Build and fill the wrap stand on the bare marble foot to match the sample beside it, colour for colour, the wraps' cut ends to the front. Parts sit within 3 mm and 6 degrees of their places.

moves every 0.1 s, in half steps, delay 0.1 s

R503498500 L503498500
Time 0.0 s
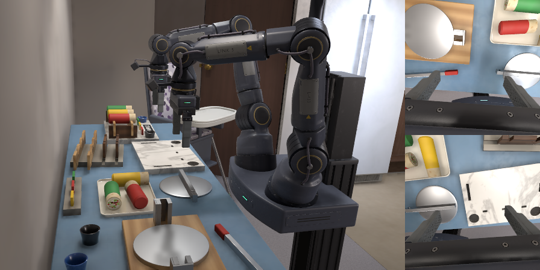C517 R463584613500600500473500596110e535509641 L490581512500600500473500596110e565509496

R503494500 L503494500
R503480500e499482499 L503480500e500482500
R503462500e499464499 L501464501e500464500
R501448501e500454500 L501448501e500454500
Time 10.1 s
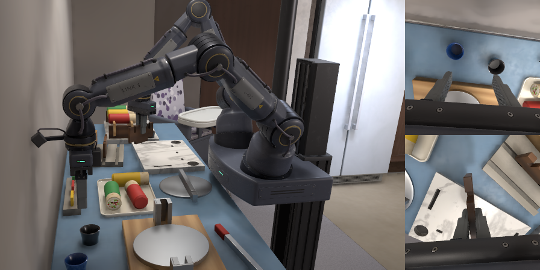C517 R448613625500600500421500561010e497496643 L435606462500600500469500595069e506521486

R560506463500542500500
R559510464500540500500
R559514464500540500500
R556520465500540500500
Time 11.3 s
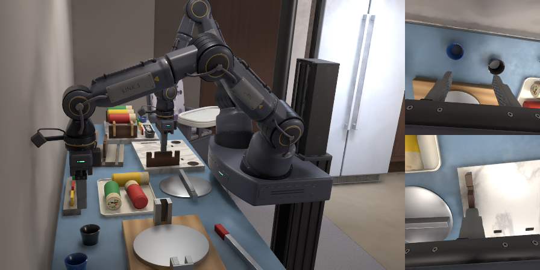C517 R470625610500600500469500595000e495494630 L435606462500600500469500595069e506521486

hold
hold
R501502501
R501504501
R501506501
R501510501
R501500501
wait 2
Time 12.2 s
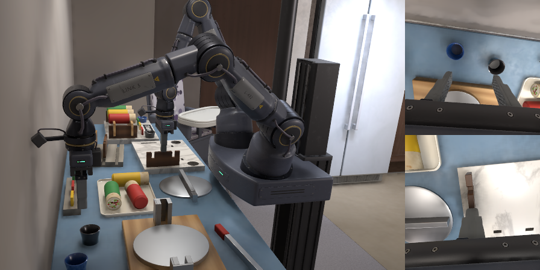C517 R470625610500600500469500595000e495495630 L435606462500600500469500595069e506521486

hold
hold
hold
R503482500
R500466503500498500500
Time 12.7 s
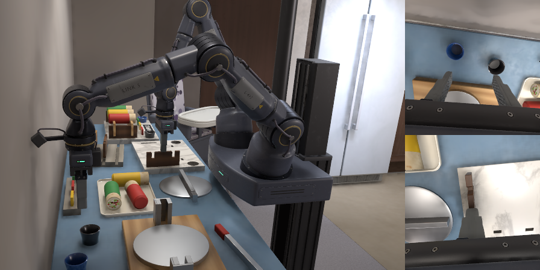C517 R470625611500600500469500595000e495495630 L435606462500600500469500595069e506521486

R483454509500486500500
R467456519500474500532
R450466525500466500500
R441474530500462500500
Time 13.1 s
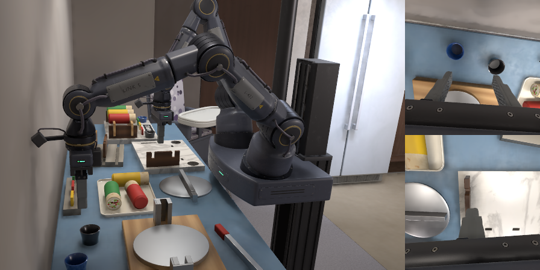C517 R465616613500600500458500591000e501492636 L435606462500600500469500595069e506521486

R438484530500460500500
R438488530500458500500
R439492531500458500500
R438494533500458500500
